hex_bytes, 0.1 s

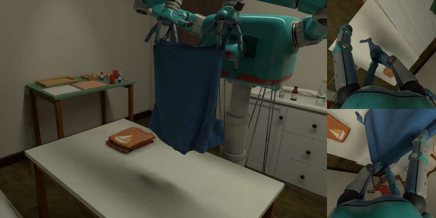R -10 90 1055, -29 91 -31, -61 -42 -67, 0, tips 0 0 124, 83 0 119, 0 12 127, -75 0 122. L 182 82 870, -29 91 -31, -60 -42 -68, 0, tips 0 -4 121, 76 0 122, 0 -12 127, -76 0 122. Base. Camera 655, 1 33 94, 100 -3 0

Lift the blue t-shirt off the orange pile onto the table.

81082C80F7DD809803FFC80080080080080080080080080080080080080382580C7DC806801FFF800800800800800800800800800800800800800800800
